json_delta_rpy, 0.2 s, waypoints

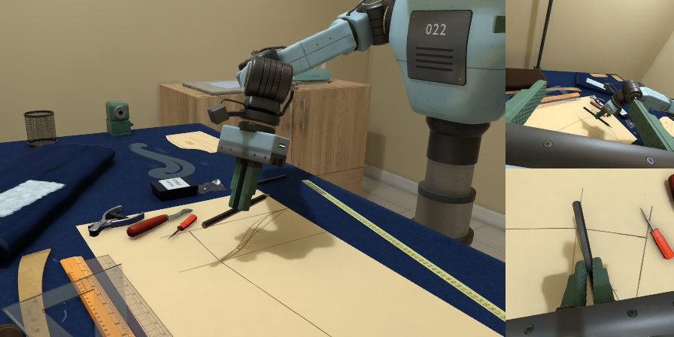R 532 -10 77, 31 12 -94, 36 -93 0, 10. L 366 316 359, 77 -63 -7, -62 -77 14, 110. Camera 879 607 364, -49 -82 -31, -86 51 2

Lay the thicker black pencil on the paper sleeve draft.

{"right": {"position": {"x": 41.1, "y": 26.1, "z": -12.2}, "rotation": {"roll": 0.1, "pitch": -0.5, "yaw": 4.7}, "grip": 0.00}, "left": {"position": {"x": 0.3, "y": 0.0, "z": 0.0}}}
